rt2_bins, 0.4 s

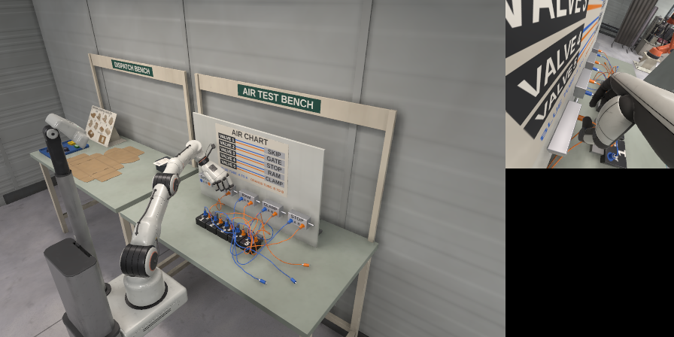R 778 239 1032, 31 -3 -95, -10 -100 0, 15, tips 26 40 155, 24 92 157, 9 62 105, -14 57 93, -31 57 82. Base. Camera -430 -1017 2063, 67 58 -46, 65 -76 -2

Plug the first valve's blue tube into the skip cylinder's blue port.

0 117 128 137 128 128 128 230 128 129 128 128 128 128 128 128 128 128 128 129 128 127 130 128 128 128
